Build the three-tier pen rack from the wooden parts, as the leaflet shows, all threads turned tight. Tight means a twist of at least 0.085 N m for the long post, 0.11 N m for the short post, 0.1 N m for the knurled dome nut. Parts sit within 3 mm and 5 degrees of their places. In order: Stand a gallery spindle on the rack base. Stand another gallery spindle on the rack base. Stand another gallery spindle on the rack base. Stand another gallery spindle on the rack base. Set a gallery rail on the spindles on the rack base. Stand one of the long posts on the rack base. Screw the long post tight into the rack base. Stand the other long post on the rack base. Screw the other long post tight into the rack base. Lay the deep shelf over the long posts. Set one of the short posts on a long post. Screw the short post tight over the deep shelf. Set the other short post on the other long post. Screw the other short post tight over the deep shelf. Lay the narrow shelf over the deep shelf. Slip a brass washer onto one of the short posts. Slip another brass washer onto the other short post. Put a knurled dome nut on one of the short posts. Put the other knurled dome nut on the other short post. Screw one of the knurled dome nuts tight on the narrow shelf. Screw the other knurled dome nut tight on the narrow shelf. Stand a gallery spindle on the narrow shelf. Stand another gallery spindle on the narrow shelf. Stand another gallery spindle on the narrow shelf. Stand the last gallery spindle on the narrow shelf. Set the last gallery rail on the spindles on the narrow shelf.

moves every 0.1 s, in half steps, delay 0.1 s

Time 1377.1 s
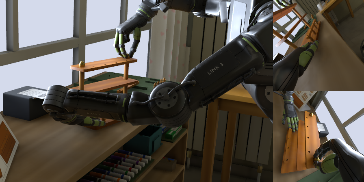C515 R495566628500600500406500467007t513536624i524557625m506560625r490543556l478542551e567526694 L468620554504598522473522406030t556396574i527356597m504347602r482355597l460377585e525572498

R497498497500538500500
R499498499500538500500e476496493
R499498499500534500500t509528487i497490495m500485492 Lm499525520
R497498500501520499500
R497498500501508499500
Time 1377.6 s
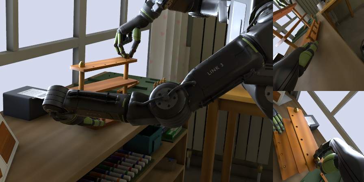C515 R495566628500600499400500499006t509537624i524555624m507561626r490543556l478542551e562526693 L468620554504598522473522406030t556396574i527356596m504346601r482355597l460377585e525572498

Rt512528488m498484492
hold
R499498499500502500500 Li500501501
R499498499500516500500t513528487m498483492
R499498499501530499500
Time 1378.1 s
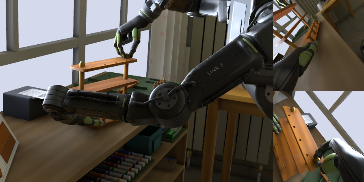C515 R495566628500600499400500502006t509537624i524555624m508561625r490543556l478542551e560526692 L468620554504598522473522406030t556396574i527356597m504346602r482355597l460377585e525572498

R499498499503536500500t515529487
R499498499503534500500
R500498500500522500500t517529487m497482491 Lm498525521
hold
Rt519529487i497491497m496481490
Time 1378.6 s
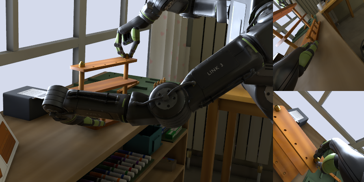C515 R495566628499600500404499527006t508537623i524555624m509562626r490543556l478542551e554527690 L468620554504598522473522406030t556396574i527356597m505346601r482355597l460377585e525572498

R500498500501502499500
Rt520529486
Ri497489495m500483491 Lm498526521
Rt513521492i498492497m501489495
Rt501507498i499497499m501498499
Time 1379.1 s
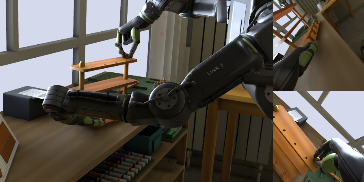C515 R495566628500600500404500528006t513537624i524557625m503559625r490543556l478542551e554527690 L468620554504598522473522406030t556396574i527356597m504346602r482355597l460377585e525572498

R499498499500488500500t497499500i500500499m501502501
R499498501500450497500t497497499i500502499m500504500
R500498503500414497500t499494499i500505500m500506500
R500498503499404499500t502490500i500510501m501510500r500498503l500500503
R499498501499406501500t504491500i500510501m502504500r500498506l500499504
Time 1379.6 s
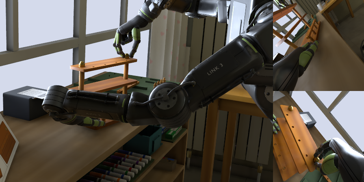C515 R495566629501600501401501486016t510532623i524561625m504565625r490543556l478542551e565526694 L468620554504598522473522406030t556396574i527357597m504346602r482355597l460377585e525572498

R499498499497426503500t504495501r500499504l501497504 Li500501501m498526521
R499498499497464503500t503500500i500501500r500500503l501498505
R500498497499490501500r500500502l500500503
Rt501501500l500500503
Rr500500502
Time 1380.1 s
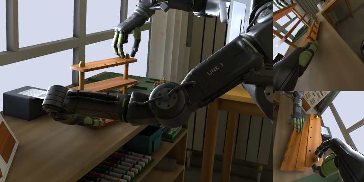C515 R495566629500600500415500447026t515526624i524568625m506567625r490541562l478540558e569526695 L468620554504597522473522406030t556396574i527357597m504346602r482355597l460377585e525572498

R499498499r500500502
Rl500500501 Lm498526520
R499500499r500500502
Rt500504500i500495500m501496500 Li500500501
hold
R501500499t500504500i500495500m500496500
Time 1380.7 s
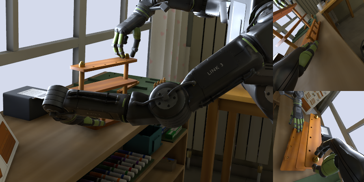C515 R495566629500600500415500447021t515529624i524564625m507565625r490541565l478539559e569526695 L468620554504597522473522406030t556396574i527356597m504347602r482355597l460377585e525572498

Rt500504500i500495500m500495500
Ri500495500
Rt500503500i500499500m500495500 Li500500499
Rt500504500m500495500 Li500501500
Rm499500500 Li500500499
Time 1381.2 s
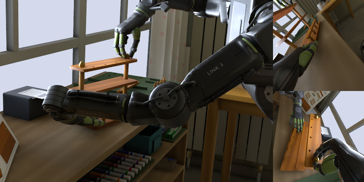C515 R495566629499600500415499447012t515533624i524562626m507559626r490541565l478539559e569526695 L468620554504597522473522406029t556396574i527357598m504347602r482355597l460377585e525572498

Rt500499500i499498499m500499499
Rt501510497i498492498m499494497r500500499l501500499 Lm498525520
Rt502520493i498487496m500488495r500500497l501500497 Li500499498
Rt502521492 Li500499498
Rt502518493m500490496r500500497 Li500499497
Rt503520492m499490495r500500497l500500498 Li500499497
Rt502518493l501500498 Li500498496m498524520
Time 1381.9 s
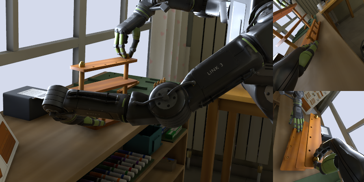C515 R495566629499600500415499447009t515536624i525560625m506558625r491541561l479540556e569526695 L468620554504597522473522406029t556396574i527357598m504347602r482355597l460377585e525572498

Rr500500497l501501498 Li500498495
Rt503518493r499500497l500501498 Li501497494
Li501497494
Rr500501498l500500498 Li500500501
Li500502504
